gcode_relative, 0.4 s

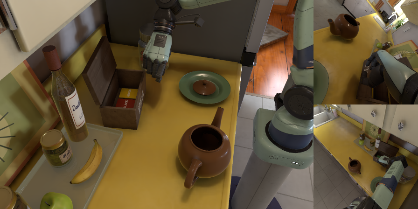R 121 -471 1028, 10 -6 -99, 99 7 10, 9, tips 18 30 107, 17 65 108, 6 44 75, -10 40 66, -22 39 60. Camera 736 -294 1527, -69 -21 -69, -29 96 -1

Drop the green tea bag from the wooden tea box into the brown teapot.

G91 G1 X49.2 Y-56.1 Z-5.6 A-1.3 B-2.1 C3.5 S7.0
M100 (thumb) 0.0 -0.7 -0.3
M100 (index) 1.1 -0.6 -0.1
M100 (middle) 0.1 0.3 -0.2
